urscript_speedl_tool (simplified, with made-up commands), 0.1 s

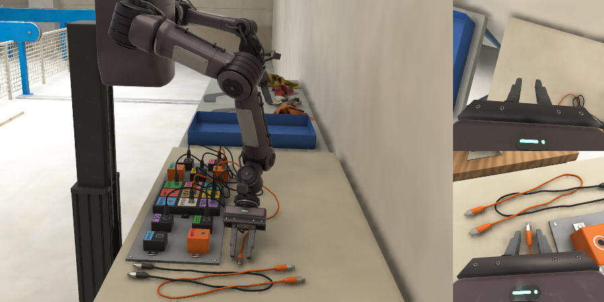R 51 658 1196, -11 70 -71, -99 0 15, 32. L 169 419 1958, 37 93 4, 11 0 -99, 28. Base. Camera 670, 1 31 95, 100 -2 0

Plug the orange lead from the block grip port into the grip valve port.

right: speedl(in_tool([0.000, 0.000, 0.000, 0.00, 0.00, 0.00]), a=5)
right: rq_move(181)
left: speedl(in_tool([0.000, 0.000, 0.000, 0.00, 0.00, 0.00]), a=5)
left: rq_move(190)
set_base([0.000, 0.000, 0.00])
